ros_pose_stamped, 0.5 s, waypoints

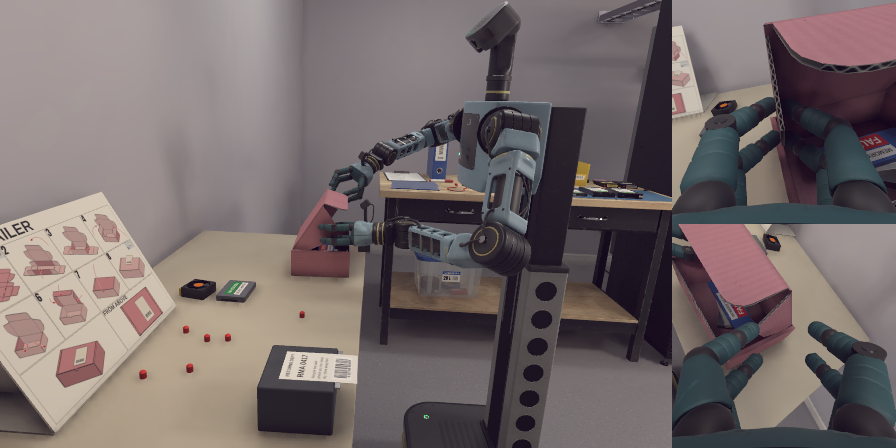R 472 -171 189, 65 55 -52, 76 -51 40, 45, tips 18 -31 131, 19 31 131, -19 31 131, -19 -31 131. L 496 100 123, 98 -17 -8, -18 -97 -15, 0, tips 19 2 128, 19 -14 132, -19 -10 128, -19 4 129. Base. Camera 402 1289 464, 5 -97 -25, -100 -6 3
right_pose: {position: {x: 0.4718, y: -0.1706, z: 0.1887}, orientation: {x: -0.721, y: -0.491, z: -0.485, w: 0.052}}
right_gripper: {position: 0.0452}
right_thumb: {thumb_x: 0.0185, thumb_y: -0.0308, thumb_z: 0.1309}
right_index: {index_x: 0.0186, index_y: 0.0306, index_z: 0.1311}
right_middle: {middle_x: -0.0186, middle_y: 0.0308, middle_z: 0.1307}
right_ring: {ring_x: -0.0186, ring_y: -0.0308, ring_z: 0.1309}
left_pose: {position: {x: 0.4957, y: 0.1004, z: 0.1233}, orientation: {x: 0.727, y: -0.119, z: 0.676, w: 0.008}}
left_gripper: {position: 0.0000}
left_thumb: {thumb_x: 0.0188, thumb_y: 0.0020, thumb_z: 0.1283}
left_index: {index_x: 0.0186, index_y: -0.0136, index_z: 0.1323}
left_middle: {middle_x: -0.0186, middle_y: -0.0101, middle_z: 0.1285}
left_ring: {ring_x: -0.0186, ring_y: 0.0045, ring_z: 0.1290}
base: {forward: 0.0000, left: 0.0000, turn_left: 0.000}

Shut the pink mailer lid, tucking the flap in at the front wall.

right_pose: {position: {x: 0.4832, y: -0.0745, z: 0.2287}, orientation: {x: -0.730, y: -0.656, z: -0.181, w: 0.061}}
right_gripper: {position: 0.0580}
right_thumb: {thumb_x: 0.0185, thumb_y: -0.0383, thumb_z: 0.1309}
right_index: {index_x: 0.0186, index_y: 0.0378, index_z: 0.1311}
right_middle: {middle_x: -0.0186, middle_y: 0.0379, middle_z: 0.1307}
right_ring: {ring_x: -0.0186, ring_y: -0.0380, ring_z: 0.1309}
left_pose: {position: {x: 0.4961, y: 0.1012, z: 0.1191}, orientation: {x: 0.727, y: -0.127, z: 0.675, w: 0.001}}
left_thumb: {thumb_x: 0.0188, thumb_y: 0.0003, thumb_z: 0.1281}
left_index: {index_x: 0.0186, index_y: 0.0174, index_z: 0.1143}
left_middle: {middle_x: -0.0186, middle_y: -0.0070, middle_z: 0.1274}
left_ring: {ring_x: -0.0186, ring_y: -0.0175, ring_z: 0.1150}
